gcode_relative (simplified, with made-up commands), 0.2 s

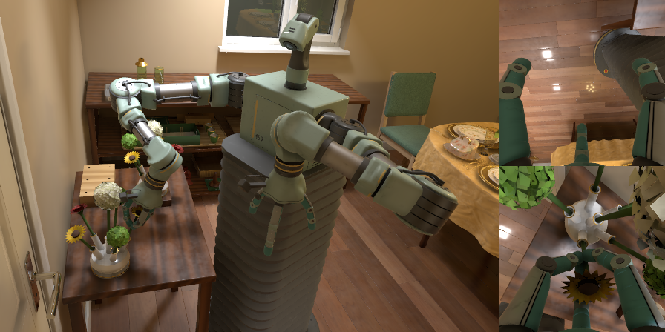R 482 -155 156, 35 -17 -92, -40 -92 2, 1, tips 0 -5 145, 9 3 144, -10 4 145. L 354 282 378, 0 0 -100, 0 -100 0, 142, tips 0 82 147, 71 -41 147, -71 -41 147. Base. Camera 930 727 940, -62 -60 -50, -73 67 10

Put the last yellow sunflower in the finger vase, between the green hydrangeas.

T1 G91 G1 X-0.3 Y0.8 Z1.8 A0.0 B0.0 C0.0 S0.0
T1 M100 (thumb) 0.0 -2.7 1.6
T1 M100 (index) 4.6 0.9 3.4
T1 M100 (middle) -4.6 2.2 1.7
